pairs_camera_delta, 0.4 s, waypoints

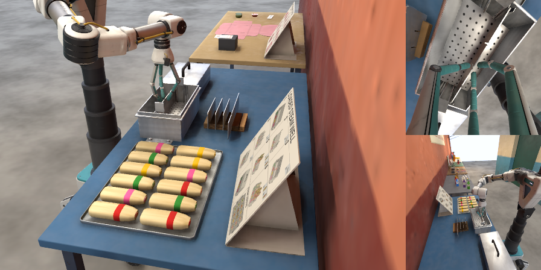R -153 -149 1465, -1 88 48, -98 -12 19, 20, tips 0 -16 199, 15 9 200, -13 9 199. Base. Camera 689, -1 -87 -49

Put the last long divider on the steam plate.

position x=+62 y=-22 z=-20 rotation rx=+0.0 ry=-0.1 rz=+0.1 grip=-1 thumb thumb_x=+0 thumb_y=+0 thumb_z=+0 index index_x=-2 index_y=+0 index_z=+0 middle middle_x=-1 middle_y=+0 middle_z=+0 | base forward=+0 left=+0 turn_left=+0.0
